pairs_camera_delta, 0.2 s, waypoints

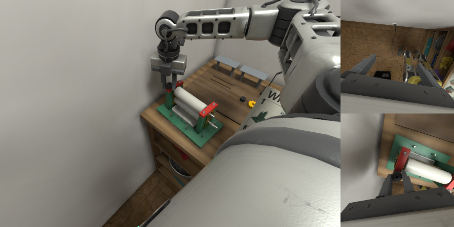R -4 -105 567, 0 63 77, 97 19 -16, 26. L -379 201 85, 0 63 78, 77 -50 41, 110. Base. Head -40 51. Camera 1341, 0 -63 -78

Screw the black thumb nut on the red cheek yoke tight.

R: position x=+3 y=+6 z=-6 rotation rx=+0.0 ry=-0.3 rz=+0.2 grip=-1 | L: position x=-1 y=+0 z=+0 rotation rx=+0.0 ry=+0.1 rz=+0.0 | base forward=+0 left=+0 turn_left=+0.0
